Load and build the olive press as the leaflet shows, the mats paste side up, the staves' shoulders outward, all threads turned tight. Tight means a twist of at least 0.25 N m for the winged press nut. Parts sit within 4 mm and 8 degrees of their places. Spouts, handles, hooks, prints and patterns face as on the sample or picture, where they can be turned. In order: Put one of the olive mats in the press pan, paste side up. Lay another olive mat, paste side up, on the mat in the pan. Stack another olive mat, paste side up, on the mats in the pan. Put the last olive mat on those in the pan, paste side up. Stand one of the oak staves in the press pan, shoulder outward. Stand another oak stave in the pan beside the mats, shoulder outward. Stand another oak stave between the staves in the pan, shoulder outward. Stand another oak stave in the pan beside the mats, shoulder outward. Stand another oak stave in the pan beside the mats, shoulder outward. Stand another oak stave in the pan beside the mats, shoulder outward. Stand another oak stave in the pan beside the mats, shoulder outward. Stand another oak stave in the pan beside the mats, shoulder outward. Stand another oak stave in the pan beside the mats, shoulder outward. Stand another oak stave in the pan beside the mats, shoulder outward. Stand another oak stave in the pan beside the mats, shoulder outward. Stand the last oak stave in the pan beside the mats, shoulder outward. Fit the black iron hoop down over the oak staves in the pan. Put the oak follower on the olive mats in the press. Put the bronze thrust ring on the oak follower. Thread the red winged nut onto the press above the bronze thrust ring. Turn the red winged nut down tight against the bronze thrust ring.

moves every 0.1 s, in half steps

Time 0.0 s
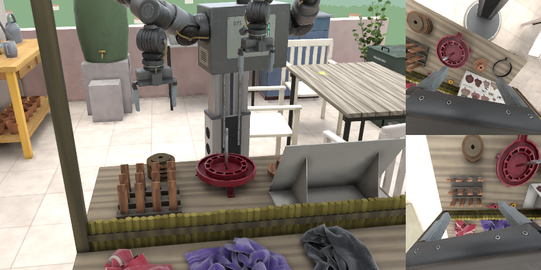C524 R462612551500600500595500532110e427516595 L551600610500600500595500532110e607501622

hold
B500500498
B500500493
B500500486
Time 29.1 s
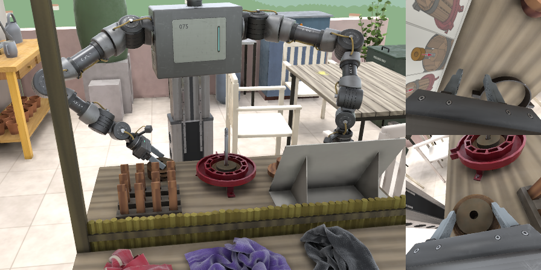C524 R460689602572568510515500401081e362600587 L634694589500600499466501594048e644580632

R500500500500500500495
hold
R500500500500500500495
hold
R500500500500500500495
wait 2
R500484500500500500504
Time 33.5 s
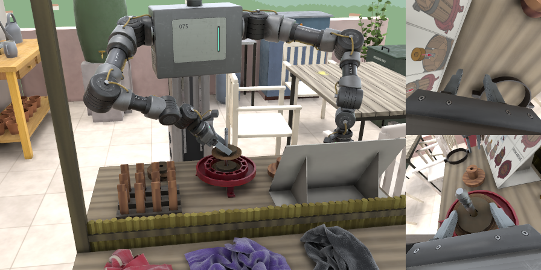C524 R524671587574566511515501401073e418602555 L634694589500600499466501594048e644580632

R498564501
R498544501500500500500
R498530501500500500515
R500514500
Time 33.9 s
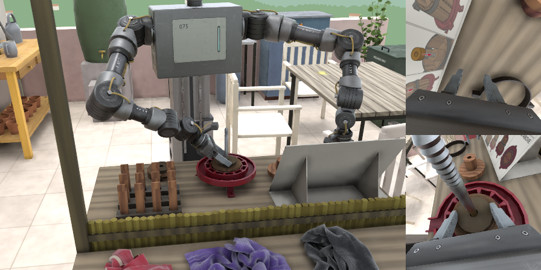C524 R524681588574566512515501401073e418609558 L634694589500600499466501594048e644580632

R500504500
hold
hold
hold
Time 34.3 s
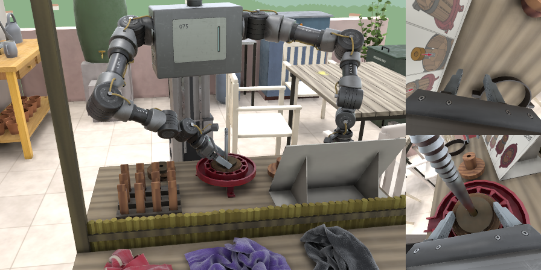C524 R524682588574566511515501401088e418609558 L634694589500600499466500594048e644580632

R493484500
R483466498
R455452503e458460488
R427450510500498500508
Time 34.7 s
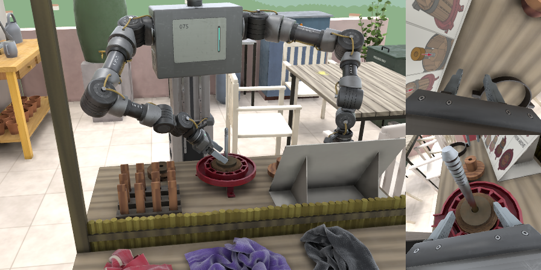C524 R520676588574566511514501401088e414605557 L634694589500600499466500594048e644580632

R403460517501500502500
R390474523499500503500
R383488527
R384496528
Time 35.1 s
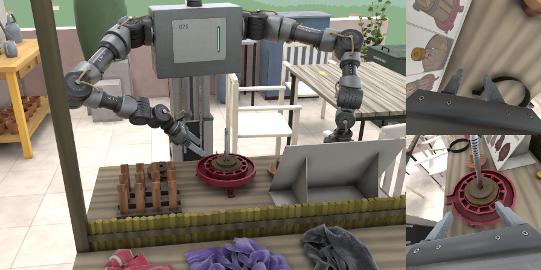C524 R499670592573567511515500401096e393599561 L634694589500600499466500594048e644580632

R384504528e387480560
R384510528
R387518529499500503500
R390530530
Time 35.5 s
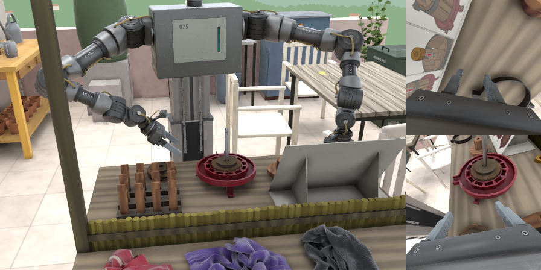C524 R476672597573568511515500401096e371595575 L634694589500600499466500594048e644580632

R403548524e425498578
R422564518
R453564511
R481550504
